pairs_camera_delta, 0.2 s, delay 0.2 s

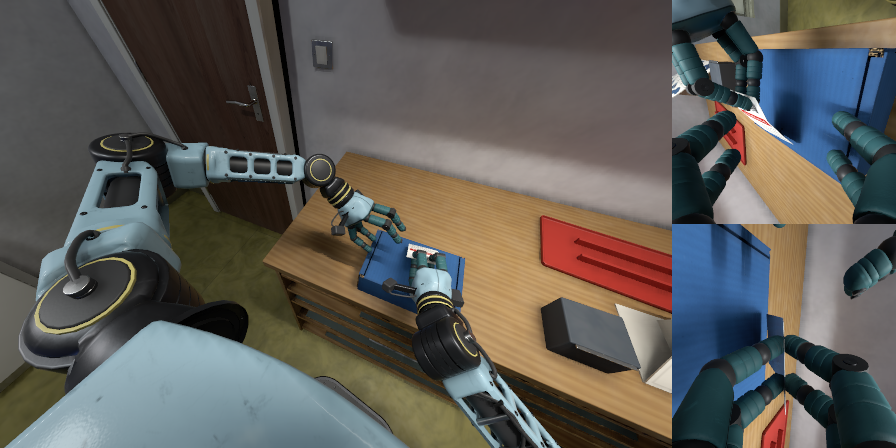R 201 83 515, 21 -43 88, 9 -89 -46, 0, tips 18 -6 131, 19 6 131, -19 6 130, -19 -5 130. L 114 33 542, 70 65 29, -59 30 75, 77, tips 19 46 131, 19 -46 131, -19 -46 131, -19 47 131. Base. Camera 1418, 0 -65 -76

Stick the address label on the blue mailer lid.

R: position x=-10 y=+1 z=+3 rotation rx=+0.5 ry=+0.8 rz=+0.5 thumb thumb_x=+0 thumb_y=+9 thumb_z=-4 index index_x=+0 index_y=-17 index_z=-10 middle middle_x=+0 middle_y=-15 middle_z=-7 ring ring_x=+0 ring_y=+13 ring_z=-7 | L: position x=+0 y=+0 z=+0 grip=+1 thumb thumb_x=+0 thumb_y=+1 thumb_z=+0 index index_x=+0 index_y=+1 index_z=+1 middle middle_x=+0 middle_y=+0 middle_z=+0 ring ring_x=+0 ring_y=+1 ring_z=+0 | base forward=+0 left=+0 turn_left=+0.0
